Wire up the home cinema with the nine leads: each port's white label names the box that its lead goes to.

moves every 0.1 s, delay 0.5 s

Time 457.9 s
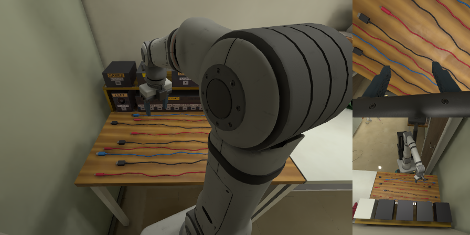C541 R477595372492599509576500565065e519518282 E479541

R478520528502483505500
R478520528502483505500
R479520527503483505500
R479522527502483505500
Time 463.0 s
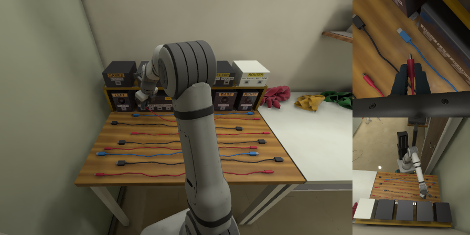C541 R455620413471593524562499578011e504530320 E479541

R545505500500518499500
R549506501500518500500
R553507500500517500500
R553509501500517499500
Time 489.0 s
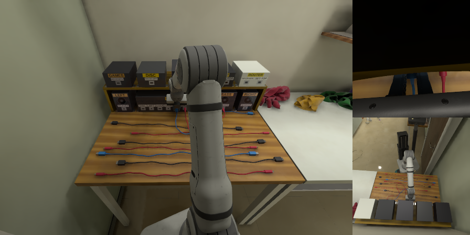C541 R499637430499593537600500501015e513534331 E479541

hold
R500499500
R500499502500499500513
hold
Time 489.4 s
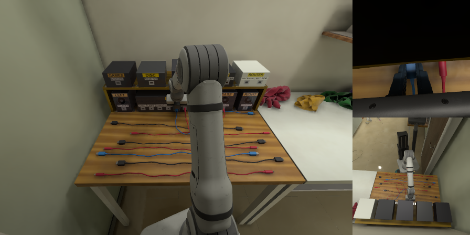C541 R499637429499592538600501501015e513534329 E479541

hold
hold
hold
hold
R500491497
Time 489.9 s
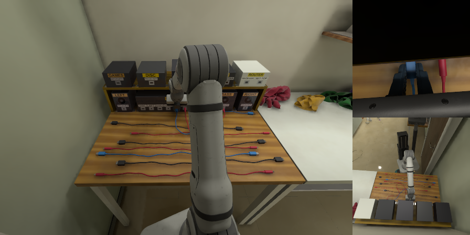C541 R499637429499592538600501501015e513534329 E479541

R499480493
R496469489500499500500
R491465487500496500500
R481472488500490500500
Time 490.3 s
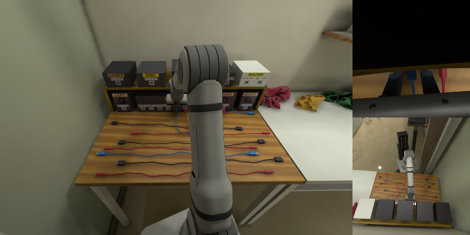C541 R499637429499592539600501502028e513534329 E479541

R471483489500485500505
R464494491500483500500
R462498492500481500500
R462500492500481500500
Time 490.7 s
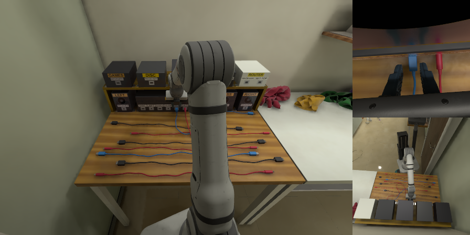C541 R498628426498592539600500503028e513531324 E479541

R462500492500481500500
R461500492500480500500
R461500492500480500500
R462500492500481500500
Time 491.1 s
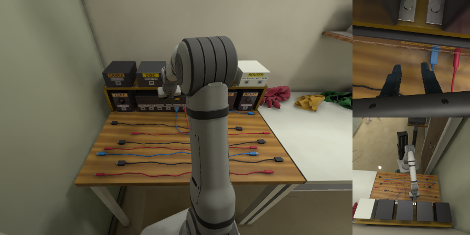C541 R486622421490592538597500525033e512528318 E479541

R462500491500481500500
R462500491499481500500
R461500491499481500500
R462500491500480500500
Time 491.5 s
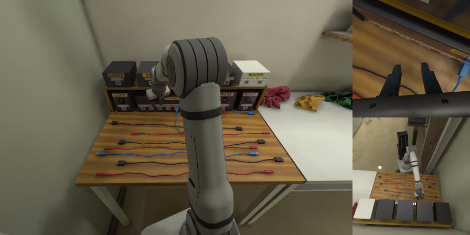C541 R469622418480592534586499552033e508528319 E479541

R463500491500480501500
R462500492500481501500
R462500491500481500500
R462501490500481500500
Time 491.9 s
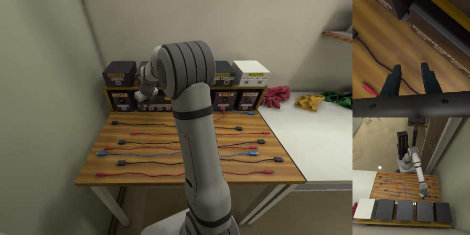C541 R453622414473593526568499573033e503530320 E479541

R464504491500481500500
R466510492500481500500
R469516492500482501500
R476517494500486501500
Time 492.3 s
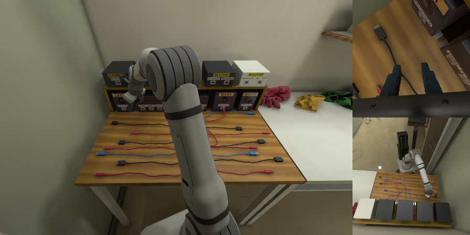C541 R436622411466593517544499590033e497533324 E479541

R485514496500491500500
R493508498500496500500
R498503499
hold
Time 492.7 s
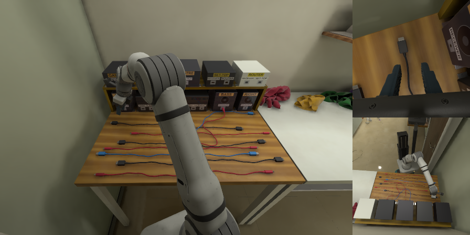C541 R421625407463593507517499599033e490538328 E479541

hold
R497504500
R493510499
R490516499500501500500
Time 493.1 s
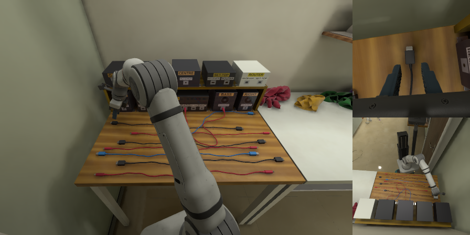C541 R415630405462593503505499600033e485543331 E479541

R490519499
R492519499500501500500
R495516500500501500500
R498514500
R500511500
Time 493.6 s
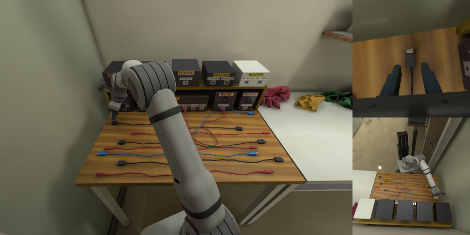C541 R413633405462593503506499600033e484544332 E479541

R500506499
hold
R500500500
R500500500500500500467
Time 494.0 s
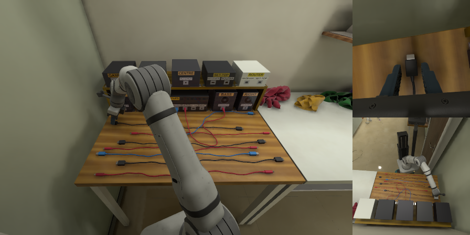C541 R410640405463593504507499600033e481547334 E479541

hold
hold
hold
hold
hold
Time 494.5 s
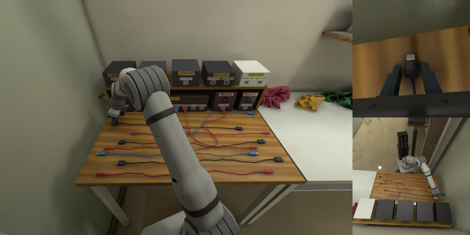C541 R410643405462593504507499600033e480548335 E479541

hold
hold
R501490501500502500500
R501479501500505500500
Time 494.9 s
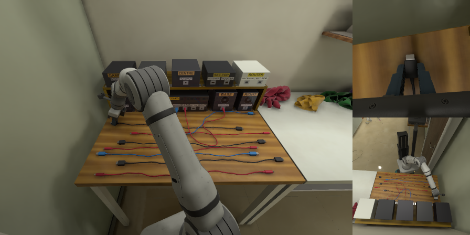C541 R410643405462593504507499600020e480548335 E479541

R501465501500508500500
R500456501500510500500
R500450501500513500500
R501449501500516500500
R501450501500518500500
R501452501500518500500
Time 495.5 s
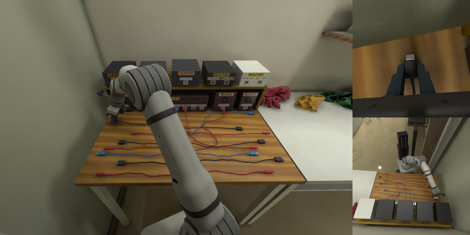C541 R410637405463593505512499599020e481546333 E479541

R501455500500518500500
R501458500500519500500
R502464501500519500500
R504471501500519500500
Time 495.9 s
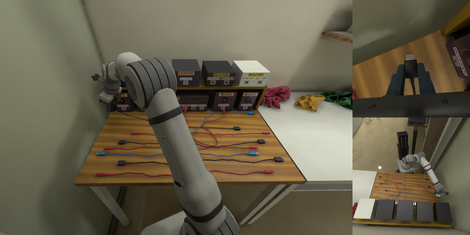C541 R411616406464592513533499595020e485540327 E479541

R505478501500519500500
R505482501500519500500
R505489502500519500500
R507493502500519500500
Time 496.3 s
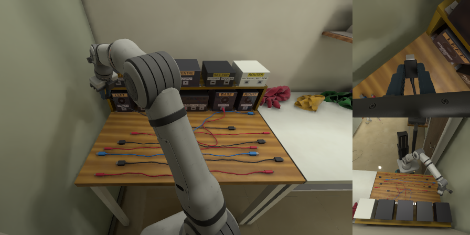C541 R411597406469592522557499582020e487535321 E479541

R508497501500518500500
R508499501500518500500
R508501501501519500500
R508502502501519500500
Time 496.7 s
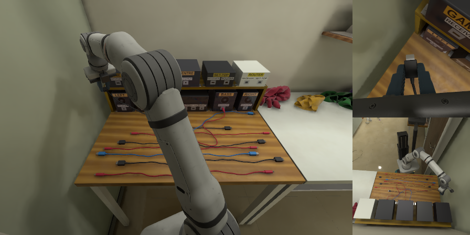C541 R413588406476592530578500563020e487534318 E479541

R508503504500518500500
R507505510499518500500
R505508520500516500500
R504512529500513500500
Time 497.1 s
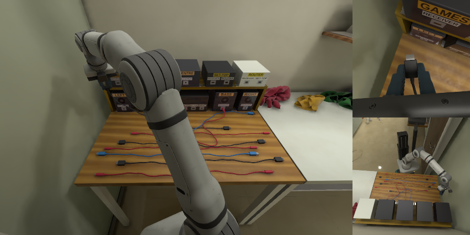C541 R417587407485592535592500539020e487533316 E479541

R502511529500509500500
R501508523500506500500
R500504512
hold
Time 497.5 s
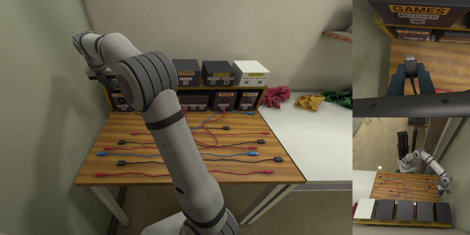C541 R420589410494592538599501513020e485534317 E479541

hold
hold
hold
hold
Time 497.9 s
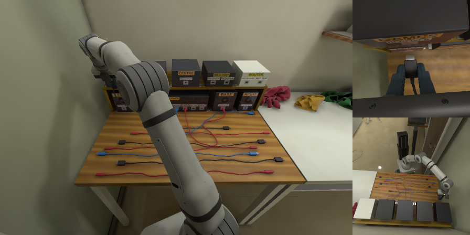C541 R421593421499592538600500501020e480542326 E479541

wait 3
R501500504
R501501507
R501501509
R500500507
R500500507
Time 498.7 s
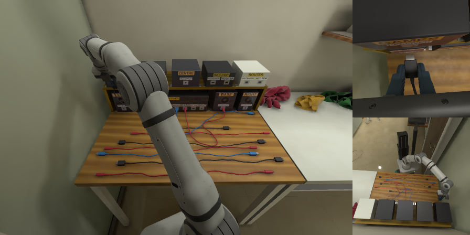C541 R420593421499592538600500501020e480542327 E479541

R500500506
R500499507
R500500508
R500500511
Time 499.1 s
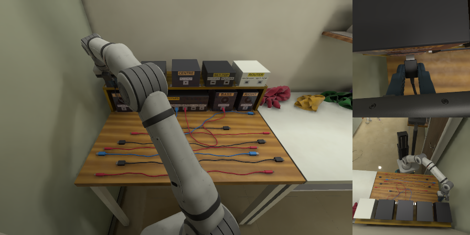C541 R421593424499592538600500501020e479544329 E479541

R500500513
R500500512
hold
R500500507
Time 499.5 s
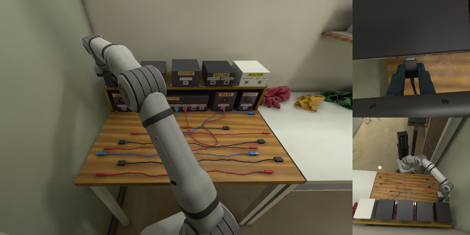C541 R421593426499593537600500501020e478546331 E479541

R501500504
R501500503
hold
hold
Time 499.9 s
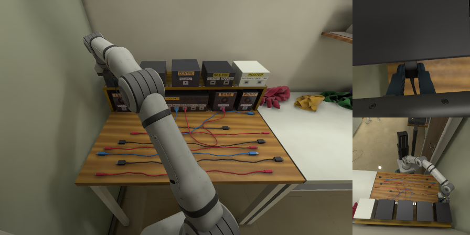C541 R420593428500593536600500501020e477549335 E479541

R500500502
R500500502501500500513
hold
hold
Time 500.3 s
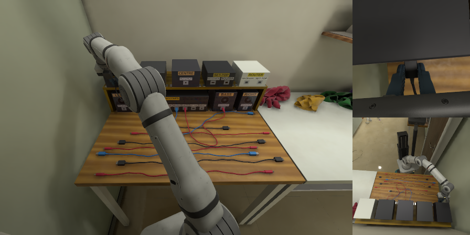C541 R421593427499593537600501501020e478548333 E479541

R501500501501500500500
hold
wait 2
R500491495
R501483490
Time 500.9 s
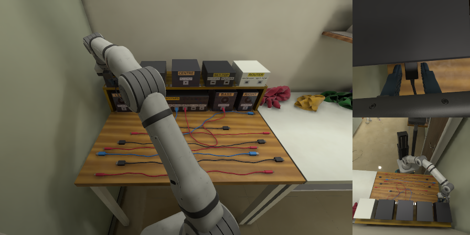C541 R421593428499592538600500501033e478548332 E479541

R510476485500502500500
R521476483500504500500
R536483485500507500500
R548493488500510500500
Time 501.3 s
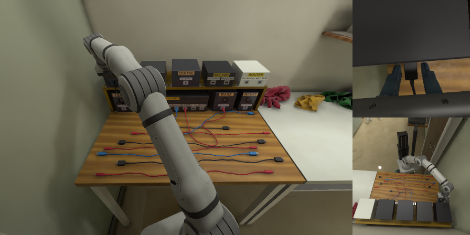C541 R421593428499592539600500501033e478547332 E479541

R555500490499511500500
R556501490500511500500
R555501489500512500500
R555502489500512500500
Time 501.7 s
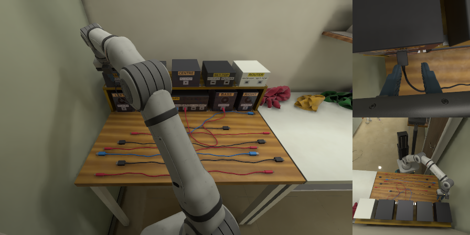C541 R427584421500592539600501497033e482541327 E479541

R555502490499511500500
R556501490499511499500
R555501490500511499500
R555501490500511500500
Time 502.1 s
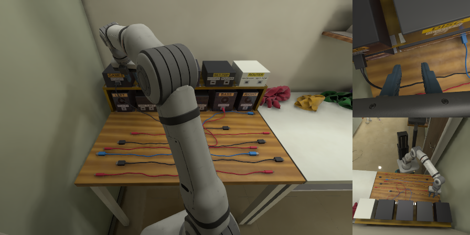C541 R450584417506592539598501481033e494531318 E479541

R555501490500512500500
R555501490500512500500
R554501489500511499500
R555501489499511499500
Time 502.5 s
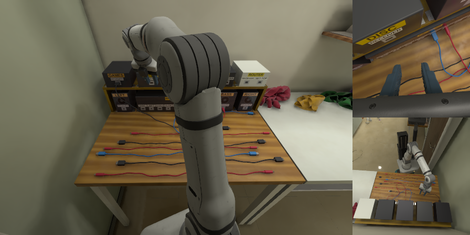C541 R473585413513592536594501465033e505525309 E479541

R555501490499512500500
R555501490500512500500
R554501489500511499500
R554502489500511499500
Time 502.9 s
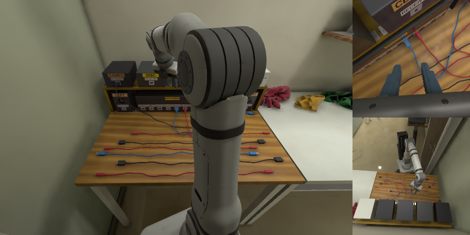C541 R497585409518592534586502450033e513521302 E479541

R555504490500512500500
R554507490500514500500
R550513490500516499500
R545521491500518499500
